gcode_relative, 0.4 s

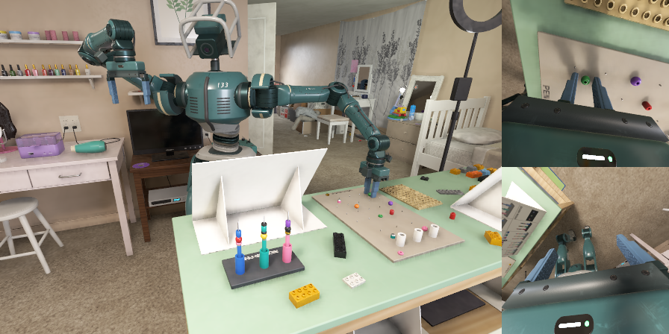R 377 -177 404, 0 0 -100, 0 -100 0, 110. L 118 670 24, 0 -1 -100, 85 52 0, 28. Base. Camera 1187 414 504, -92 -21 -35, -22 98 -1

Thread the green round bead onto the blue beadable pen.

T2 G91 G1 X0.2 Y-0.1 Z-0.5 A0.0 B0.0 C0.0 S0.0
